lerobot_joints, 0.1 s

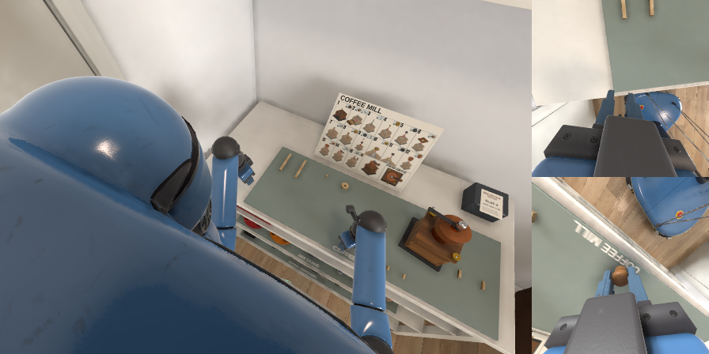R joints -28 12 82 0 -94 147, 459 -12 48, 0 0 -100, -87 48 0, 28. L joints 40 -5 124 11 -107 -41, 368 403 173, 26 -2 -96, -9 -100 0, 23. Torso joints 730. Base. Camera 82 47 882, 40 37 -84, 67 -74 0
{"right_j1.pos": -28.2, "right_j2.pos": 11.7, "right_j3.pos": 82.4, "right_j4.pos": 0.2, "right_j5.pos": -94.0, "right_j6.pos": 147.2, "right_grip.pos": 30, "left_j1.pos": 40.1, "left_j2.pos": -5.3, "left_j3.pos": 123.8, "left_j4.pos": 11.3, "left_j5.pos": -107.4, "left_j6.pos": -40.8, "left_grip.pos": 24, "t1.pos": 729.5, "forward.pos": 0.0, "left.pos": 0.0, "turn_left.pos": 0.0}

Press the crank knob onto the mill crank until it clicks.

{"right_j1.pos": -28.2, "right_j2.pos": 11.8, "right_j3.pos": 84.3, "right_j4.pos": 0.2, "right_j5.pos": -96.1, "right_j6.pos": 147.2, "right_grip.pos": 20, "left_j1.pos": 40.0, "left_j2.pos": -5.3, "left_j3.pos": 123.8, "left_j4.pos": 11.3, "left_j5.pos": -107.4, "left_j6.pos": -40.8, "left_grip.pos": 24, "t1.pos": 729.5, "forward.pos": 0.1, "left.pos": -0.1, "turn_left.pos": 0.0}
